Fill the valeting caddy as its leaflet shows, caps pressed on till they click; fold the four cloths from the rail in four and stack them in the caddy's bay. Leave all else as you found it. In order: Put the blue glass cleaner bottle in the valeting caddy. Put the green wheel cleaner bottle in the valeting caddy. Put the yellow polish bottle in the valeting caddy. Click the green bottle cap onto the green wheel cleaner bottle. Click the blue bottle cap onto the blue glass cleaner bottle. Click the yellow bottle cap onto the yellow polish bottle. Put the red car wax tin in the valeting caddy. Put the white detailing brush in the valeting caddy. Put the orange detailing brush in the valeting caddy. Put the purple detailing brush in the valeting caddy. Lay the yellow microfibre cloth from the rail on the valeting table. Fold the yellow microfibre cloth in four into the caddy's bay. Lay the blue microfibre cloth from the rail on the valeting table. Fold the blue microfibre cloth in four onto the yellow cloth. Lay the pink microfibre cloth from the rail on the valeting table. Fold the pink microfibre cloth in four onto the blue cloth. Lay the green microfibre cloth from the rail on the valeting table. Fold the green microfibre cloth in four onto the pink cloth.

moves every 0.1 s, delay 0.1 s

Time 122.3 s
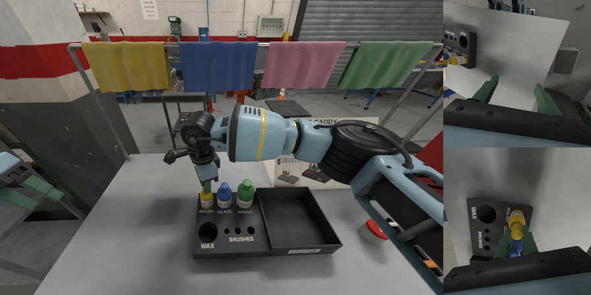C538 R489600325500600500462500592022e563545304 L398582302537593502407537496075e357547227

R500503500
R500502500
hold
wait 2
R500501500
R500503500
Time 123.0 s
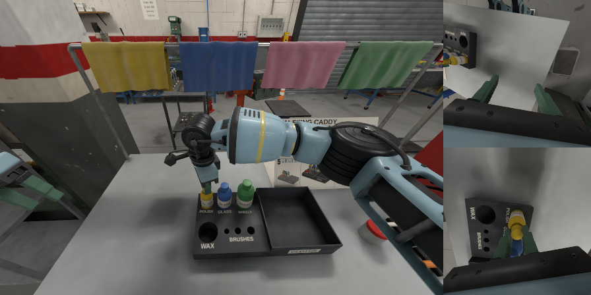C538 R489602325500600500462500592022e563546304 L398582302537593502407537496075e357547227

R500504500
R500504500
R500504500
R501506500
R501507500
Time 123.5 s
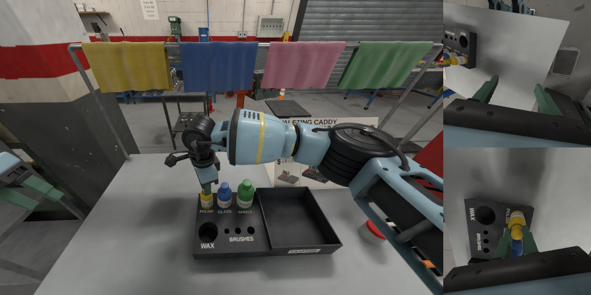C538 R489603326499600500462500592022e563547304 L398582302537593502407537496075e357547227

R501508500
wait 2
R501510500
R501512500
R501513500
R501515500
R501516500
R502517500
hold
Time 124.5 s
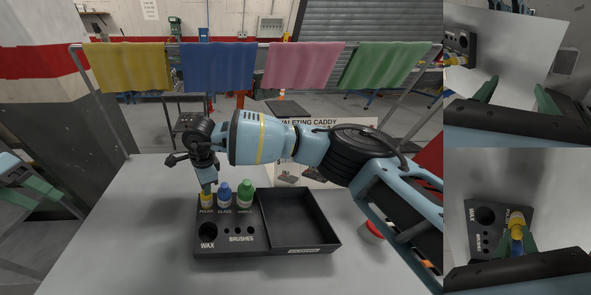C538 R488603326499600500462499592022e563547305 L398582302537593502407537496075e357547228

hold
R501515500
R502513500
R502509500
R501505500
R501501500
R501498500
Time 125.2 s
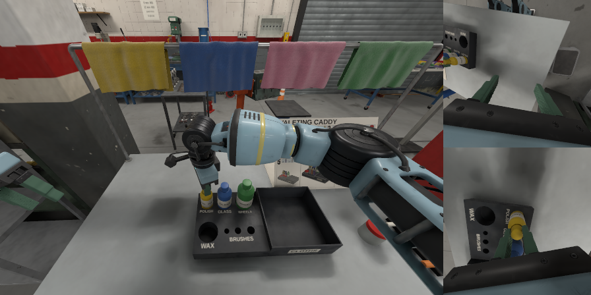C538 R488603325499600500462500592022e563547304 L398582302537593502407537496075e357547227

R501495500
R501494500
R501496500
hold
hold
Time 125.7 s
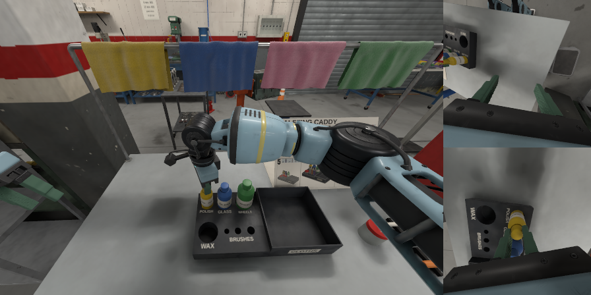C538 R489601325499600500462500592022e563546304 L398582302537593502407537496075e357547227

hold
R500502500
R500504500
R500505500
R501504500
hold
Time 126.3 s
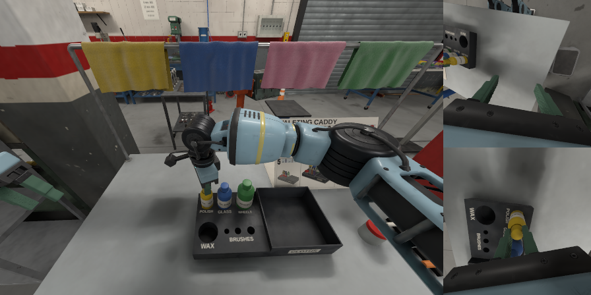C538 R489603325500600500462500592022e563547304 L398582302537593502407537496075e357547227

hold
R500501500500500499516
hold
hold
hold
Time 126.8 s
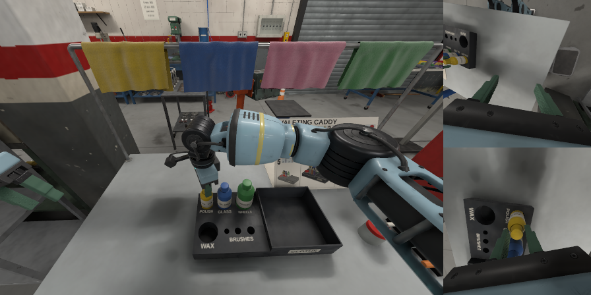C538 R489603325500600500462500592038e563547304 L398582302537593502407537496075e357547227

R500500500500500500504
R500499500
hold
hold
hold
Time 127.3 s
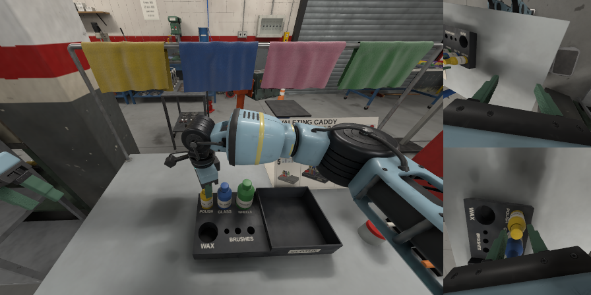C538 R489603325500600500462500592042e563547304 L398582302537593502407537496075e357547227

R500497500
R500493500500500500503
R500487500
R500481499500500500504
R501475500
R503473500500500500505
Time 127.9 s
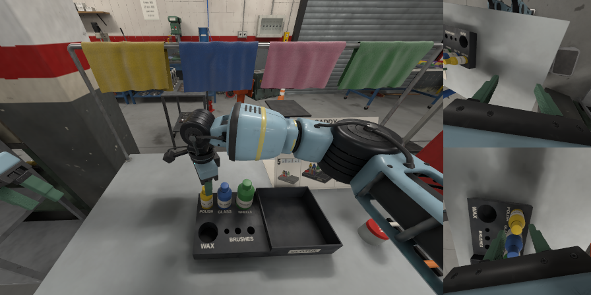C538 R489598325500600500462500592049e563544304 L398582302537593502407537496075e357547227

R511478499500502500500
R521486497500505500506
R535494495500508500500
R545499494500510500506
R549502493500511500500
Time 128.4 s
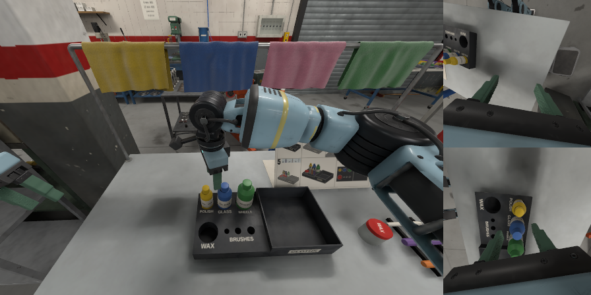C538 R498588324500600500468500595060e572539304 L398582302537593502407538496075e357547227

R549503493499511500506e548499489
R549502493499511500500
R550501493499511500506
R550502493500511499500
R549502493500511499506
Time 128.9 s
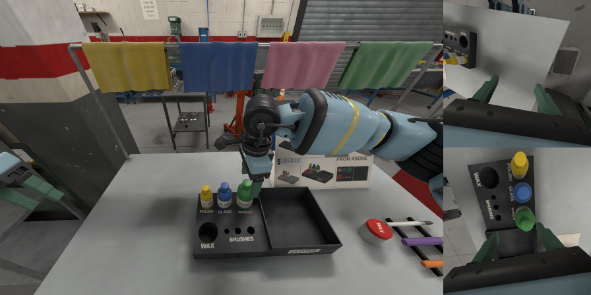C538 R524589321499600500488500599078e598540297 L398582302537593502407538496075e357547227

R549502493500511500500
R549502493499511500505
R549502492499511500500
R548503492500511500500e537501467
R549504491500512499500
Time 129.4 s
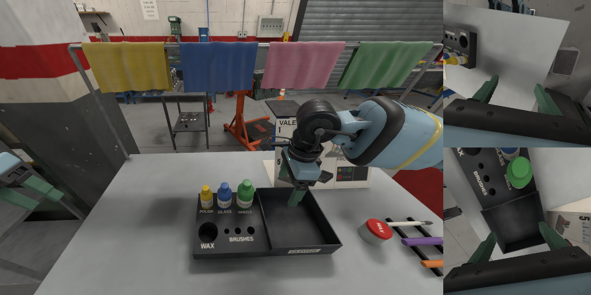C538 R551590317499600500509500600089e620542283 L398582302537593502407538496075e357547227

R549504491499512499500
R548504491500512500500
R548504490500513500500
R549504489500513499500
R549504490500513499500
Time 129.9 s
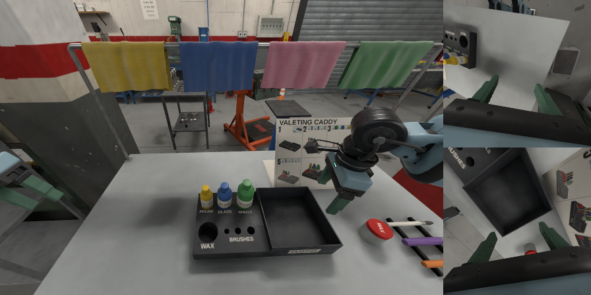C538 R577592312499600500531500595089e637544263 L398582302537593502407538496075e357547227

R549505490500513500500
R548505490500513500500
R548505490499512500500
R548504490499512500500
R547505490500513499500
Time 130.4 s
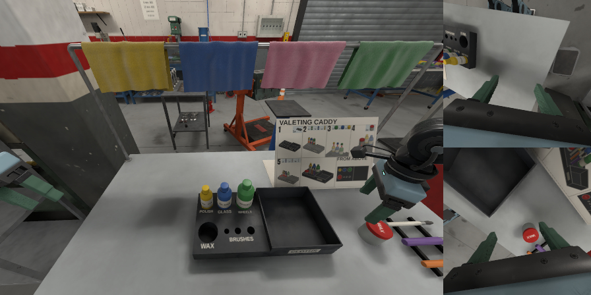C538 R604595306499600500553500585089e646547242 L398582302537593502407538496075e357547227

R543507491500512499500
R531514494500508500500
R519521496500505500500
R508524498
R502523499
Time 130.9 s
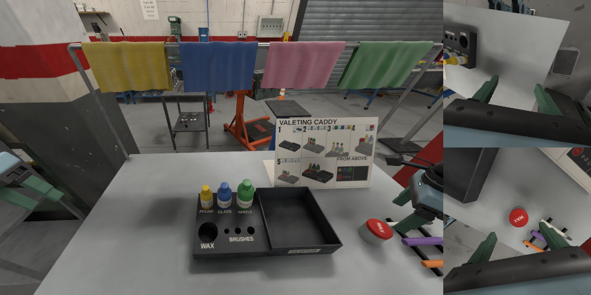C538 R623601302499600500567501574089e648548229 L398582302537593502407537496075e357547227

R500517500
R500511500
hold
hold
R499500500
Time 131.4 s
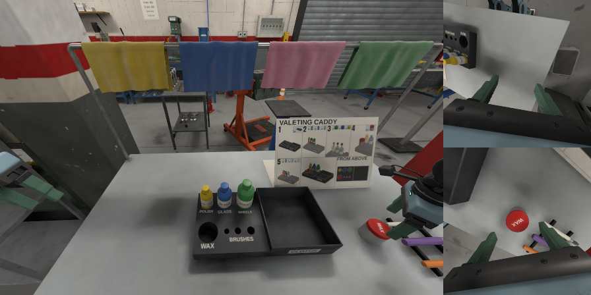C538 R623609302500600500568500574089e648548229 L398582302537593502407537496075e357547227

hold
hold
hold
R500502500
R500504500500500500497
R501509501
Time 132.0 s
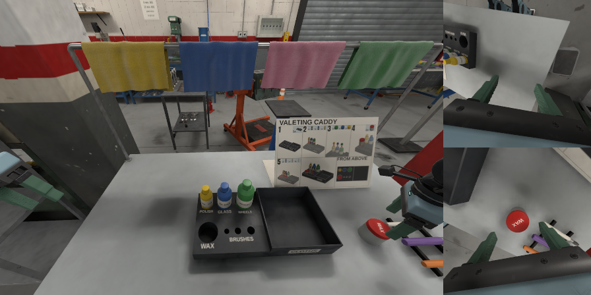C538 R623609302500600500568500574089e648548229 L398582302537593502407537496075e357547227

R501512501500500500495
R500515501
R500517501
R500517501
R501514501
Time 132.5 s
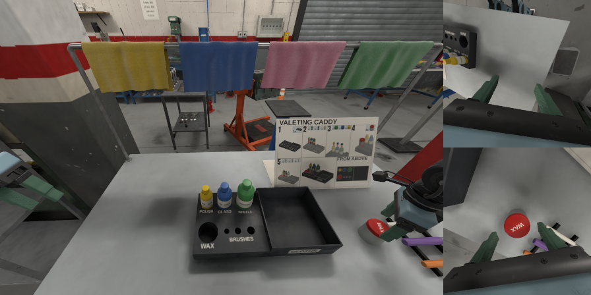C538 R623616302500600500568500574083e648549231 L398582302537593502407537496075e357547227

R501509500
R500506500500500500497
hold
hold
hold
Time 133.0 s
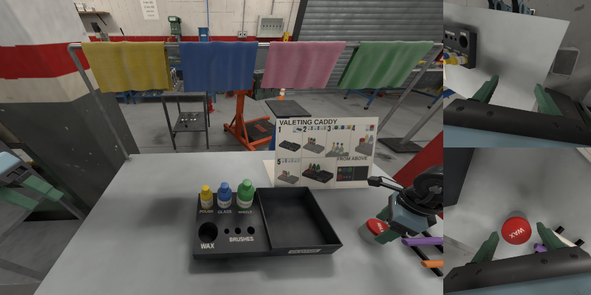C538 R624621303500600500568500574080e648549232 L398582302537593502407537496075e357547227

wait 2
R500501500
R500502500500500500496
R500503500
R500504500500500500494
R500505500
R500505500
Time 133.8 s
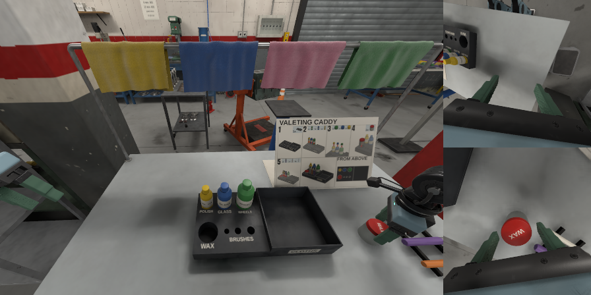C538 R624622303500600500568500574080e648550232 L398582302537593502407537496075e357547227

R499504500
R499502500500500500497
R500501500
hold
hold
hold
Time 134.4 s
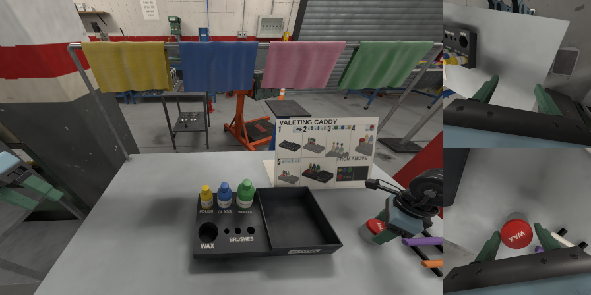C538 R623624303500600500568500574071e648550232 L398582302537593502407537496075e357547227

R500500500501500500494
hold
R500500500500500500494
hold
R500500500500500500494
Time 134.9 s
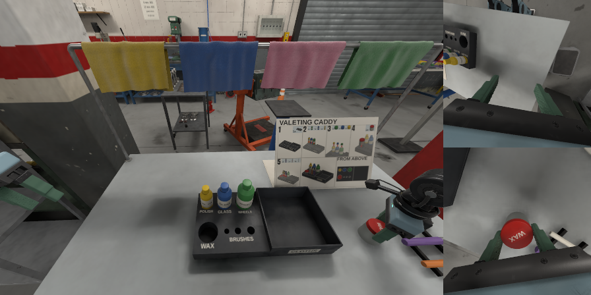C538 R623624303500600500568500574059e648550232 L398582302537593502407537496075e357547227

hold
R500500500500500500494
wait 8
R500498500
R500496500
R500493500
R499489500
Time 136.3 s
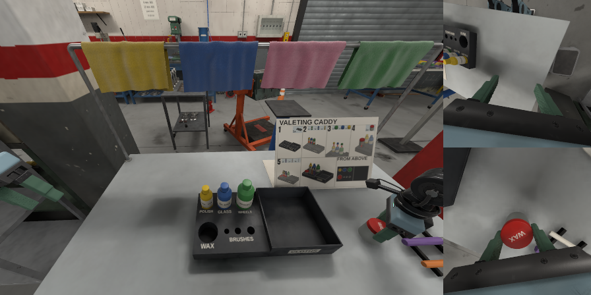C538 R623623303500600500568500574058e648550232 L398582302537593502407537496075e357547227

R499484500
R498479500
R497472500
R496468501
R493466501
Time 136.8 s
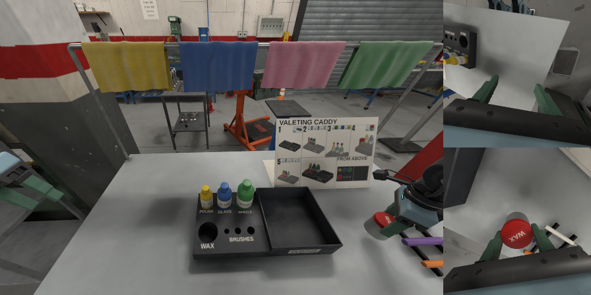C538 R622611303500600500568500574058e648549230 L398582302537593502407537496075e357547227

R489469501500499500500
R484477501500495500500
R478485500499490500500
R471492500500485500500
R465497500500483500500
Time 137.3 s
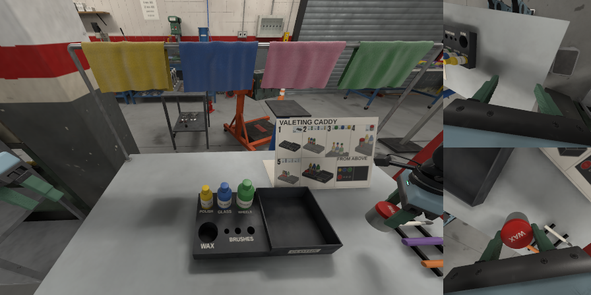C538 R614599303500600500560500580058e648548233 L398582302537593502407537496075e357547227

R463500500500483500500
R462500500500483501500
R462499500500483501500
R462499499500482500500e493499525
R462500499500482500500e491498527
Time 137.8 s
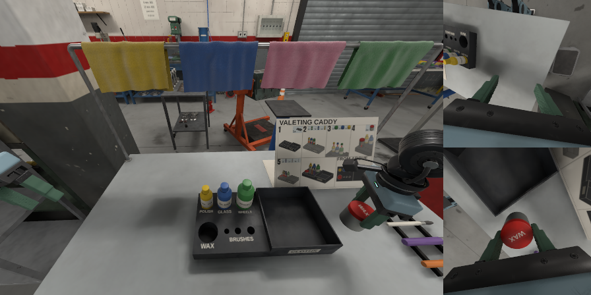C538 R594599303500600500531500595058e645549244 L398582302537593502407537496075e357547227

R462500500500483500500
R462500499499483500500
R462499500500483501500
R462500500500483501500
R462500499500483500500
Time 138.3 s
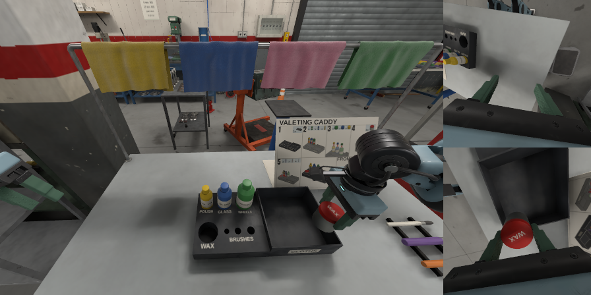C538 R573599302500600500499500600058e639549259 L398582302537593502407537496075e357547227

R462499499500483500500e479499532
R462499500500482501500e478498530
R462499500500482501500e475499530
R462500500500483500500e473500530
R462500500500483500500
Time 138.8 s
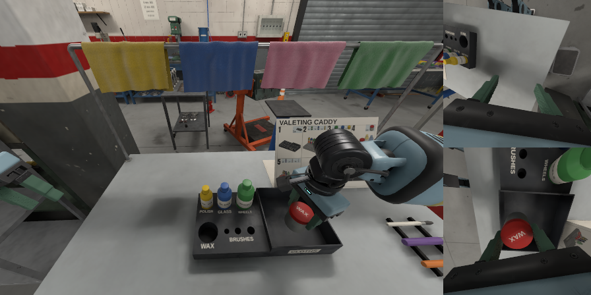C538 R553599302500600500466500594058e627549276 L398582302537593502407537496075e357547227

R462499500500483500500
R462500499500483500500
R462500499500483501500
R462500500500483501500
R463499500500483500500
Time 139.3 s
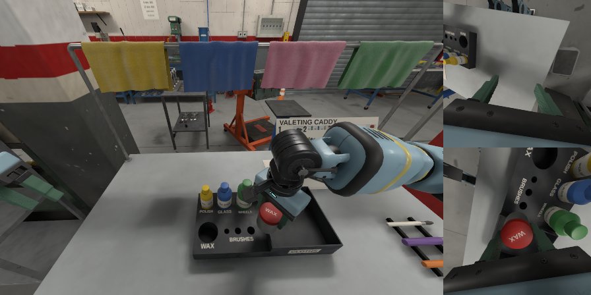C538 R532599302500600500438500579058e610550291 L398582302537593502407537496075e357547227

R463500500500482500500e466497517
R462500500500482500500e463497516
R462501500500483501500e465499513
R463502500500483501500
R463500500500483500500
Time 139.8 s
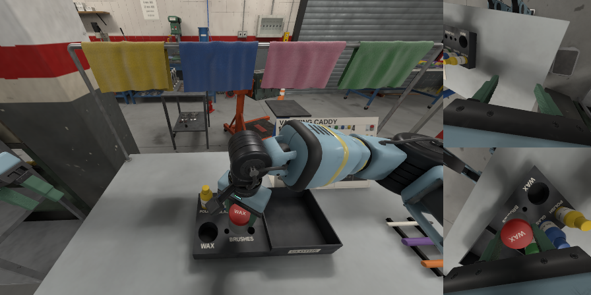C538 R512599302500600500416500554058e591550300 L398582302537593502407537496075e357547227

R463502499500483500500
R465502500500483501500
R470504500500484501500
R479509500501489500500
R488516500
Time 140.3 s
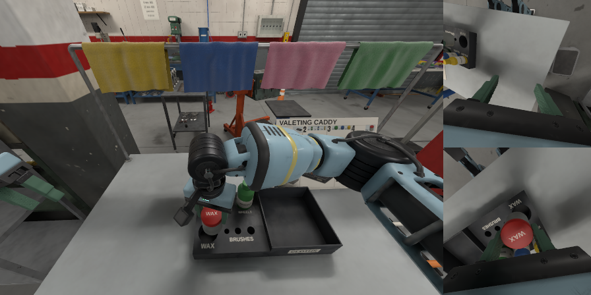C538 R494601302500600500404500526058e572551304 L398582302537593502407537496075e357547227

R495518500
R499516500
R501512500
R501507500
R500503500
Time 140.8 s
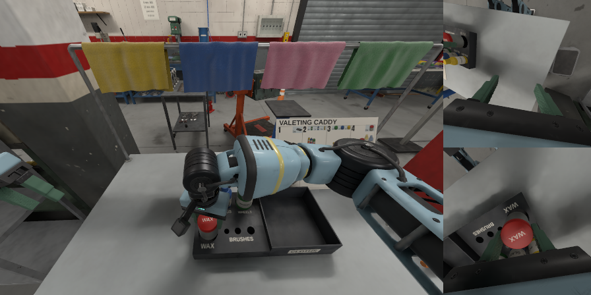C538 R492610302500600500403500525058e569555304 L398582302537593502407537496075e357547227

hold
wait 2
R499501499
R499502499
R498504499
R498505499
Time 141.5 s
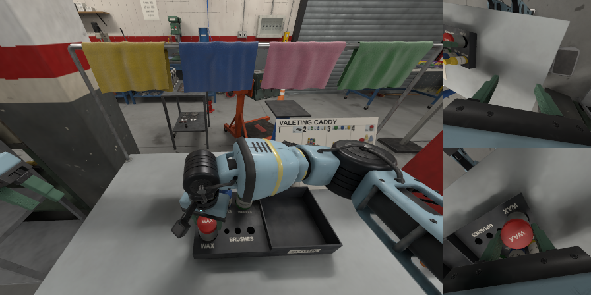C538 R491611302500600500403500525058e569556304 L398582302537593502407537496075e357547227

R499507499
R500508500
R500511500
R500514500
R500515500
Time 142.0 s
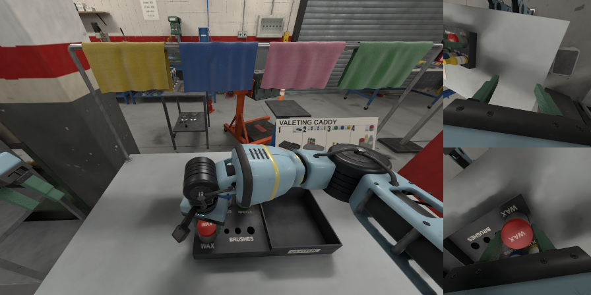C538 R491616302500600500403500525058e568559304 L398582302537593502407537496075e357547227

R500515500
R500512500
R500509500
hold
hold
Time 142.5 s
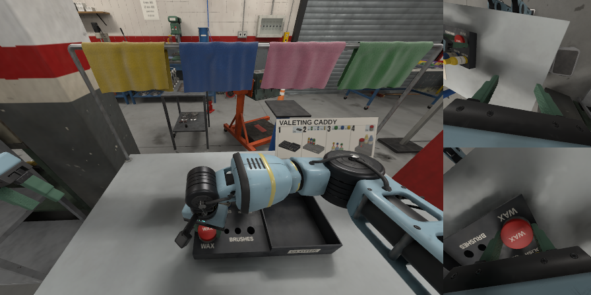C538 R491622302500600500403500525058e568562303 L398582302537593502407537496075e357547227

R500500500500500500514
R500500500500500500518
hold
R500499500
hold
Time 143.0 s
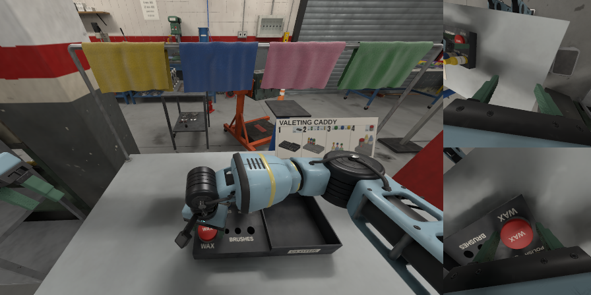C538 R491622302500600500403500525076e568563303 L398582302537593502407537496075e357547227

hold
hold
R500497500
R500493500
R500487500
R501481500500500500496
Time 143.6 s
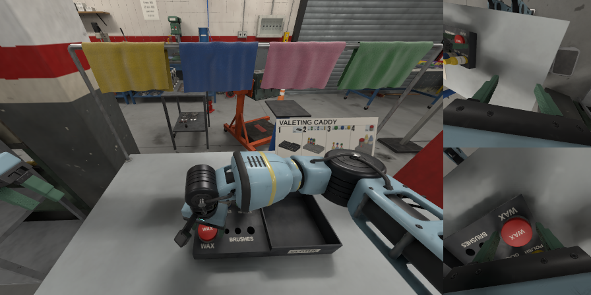C538 R491620302500600500403500525076e568562303 L398582302537593502407537496075e357547227

R501476499
R500473499
R502472499
R506472498500500500494
R515475497499504500500
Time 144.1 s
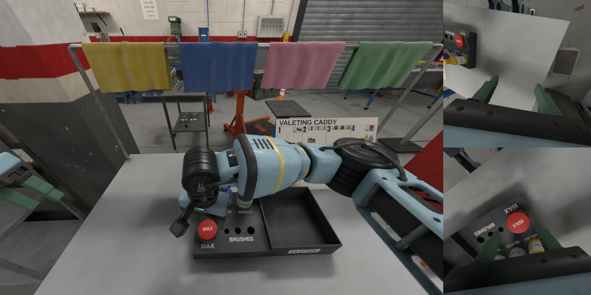C538 R492606301500600500403500525066e569555304 L398582302537593502407537496075e357547227

R522479496499507500495
R530482495500510500500
R535482494500511500494e534487495
R538482494500511500500
R537482494500510499496
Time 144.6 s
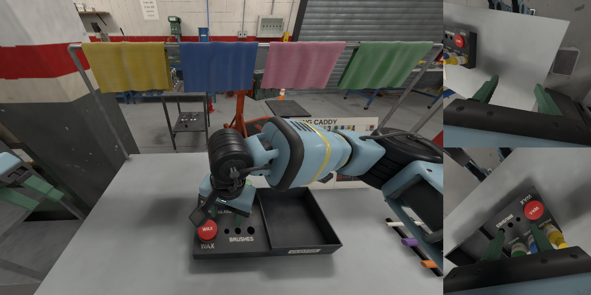C538 R506595298499600500408499540055e581548303 L398582302537593502407538496075e357547227

R533484494500509499500
R529486495499509500500
R521491497499506500500
R512494498500503499500
R505498499500502499500
